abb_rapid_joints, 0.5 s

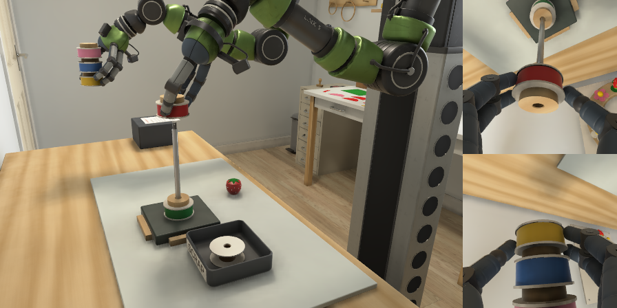R joints 7 18 96 -12 -59 -111, 727 -262 248, 58 35 -73, -52 86 0, 50, tips 0 -34 145, 12 34 147, -12 34 147. L joints -11 12 110 -25 -81 -111, 630 132 249, 38 -29 -88, 60 80 0, 50, tips 0 34 145, 12 -33 146, -12 -34 147. Torso joints 752. Base. Camera 808 758 388, -39 -85 -34, -91 42 0
T_ROB_R: MoveAbsJ [7.0,18.1,95.8,-12.4,-59.2,-110.8], vmax, fine, tool0;
T_ROB_R: g_MoveTo 50.3;
T_ROB_R: Set_thumb [0.0,-33.7,145.1];
T_ROB_R: Set_index [11.5,33.9,146.5];
T_ROB_R: Set_middle [-11.5,33.6,146.6];
T_ROB_L: MoveAbsJ [-10.8,12.3,110.0,-24.8,-80.7,-111.1], vmax, fine, tool0;
T_ROB_L: g_MoveTo 49.9;
T_ROB_L: Set_thumb [0.0,33.6,144.8];
T_ROB_L: Set_index [11.5,-33.2,146.4];
T_ROB_L: Set_middle [-11.5,-33.6,146.7];
Set_torso [751.7];
Set_base [0.0,0.0,0.0];

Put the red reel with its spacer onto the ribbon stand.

T_ROB_R: MoveAbsJ [7.0,18.1,95.8,-12.4,-59.3,-110.8], vmax, fine, tool0;
T_ROB_R: g_MoveTo 35.6;
T_ROB_R: Set_thumb [0.0,-21.2,142.9];
T_ROB_R: Set_index [11.5,22.2,144.5];
T_ROB_R: Set_middle [-11.5,21.9,144.5];
T_ROB_L: MoveAbsJ [-10.6,10.8,107.3,-24.4,-77.4,-109.4], vmax, fine, tool0;
T_ROB_L: g_MoveTo 34.8;
T_ROB_L: Set_thumb [0.0,20.4,141.8];
T_ROB_L: Set_index [11.5,-22.2,144.3];
T_ROB_L: Set_middle [-11.5,-20.0,143.7];
Set_base [0.1,-0.1,0.0];
